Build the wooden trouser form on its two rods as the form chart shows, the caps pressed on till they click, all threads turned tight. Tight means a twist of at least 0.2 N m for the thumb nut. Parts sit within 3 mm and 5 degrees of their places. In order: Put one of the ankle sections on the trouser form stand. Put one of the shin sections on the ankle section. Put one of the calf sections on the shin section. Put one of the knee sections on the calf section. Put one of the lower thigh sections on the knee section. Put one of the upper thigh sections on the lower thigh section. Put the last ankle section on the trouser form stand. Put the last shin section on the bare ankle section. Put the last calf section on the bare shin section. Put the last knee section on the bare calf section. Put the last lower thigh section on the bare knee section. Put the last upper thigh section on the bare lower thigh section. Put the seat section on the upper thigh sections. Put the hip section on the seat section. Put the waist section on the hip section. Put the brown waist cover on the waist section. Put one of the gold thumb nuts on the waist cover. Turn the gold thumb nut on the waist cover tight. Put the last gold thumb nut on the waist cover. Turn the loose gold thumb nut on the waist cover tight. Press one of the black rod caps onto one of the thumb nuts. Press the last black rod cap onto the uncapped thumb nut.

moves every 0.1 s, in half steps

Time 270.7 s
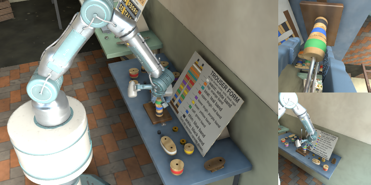C536 R511733549490583554401494490051e461602516

R501472487
R503446468
R513426440
R524430417
R541464401500502500500
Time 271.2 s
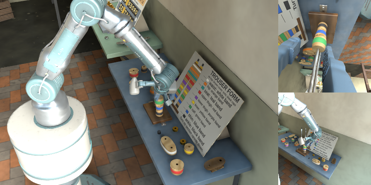C536 R514720537491583555401495490051e454598511

R554504391499502498497
R560530388499502498497
R559536386
R559536386
R558538389498502496500
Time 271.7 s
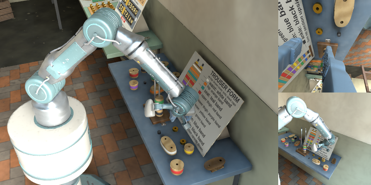C536 R532727505492583555400496491048e466610495

R555546397
R546554412
R530562445
R513560479
R502538499
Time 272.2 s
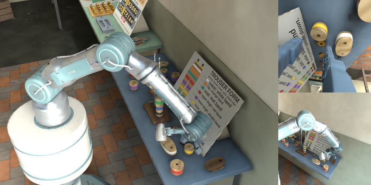C536 R540742490493583555400497492048e476627484

R496514502
hold
hold
R499512503499500498500
R499528503
